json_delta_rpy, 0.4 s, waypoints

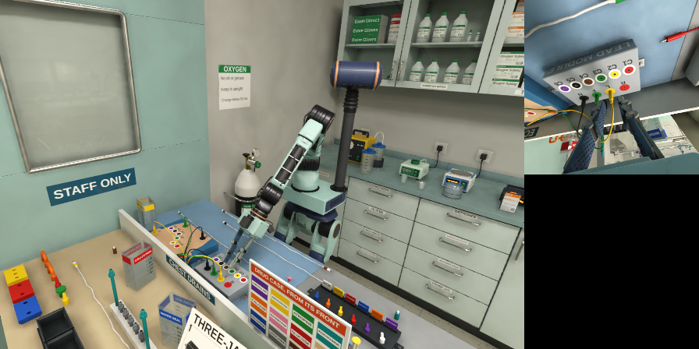R 644 120 959, 61 -12 -78, 9 99 -7, 28. Base. Camera 1200 776 1621, -68 -64 -36, -69 72 3

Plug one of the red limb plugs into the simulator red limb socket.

{"arm": {"position": {"x": -10.2, "y": 17.9, "z": 15.0}, "rotation": {"roll": -5.0, "pitch": 8.3, "yaw": 13.3}}, "base": {"forward": -0.6, "left": 0.2, "turn_left": 0.0}}
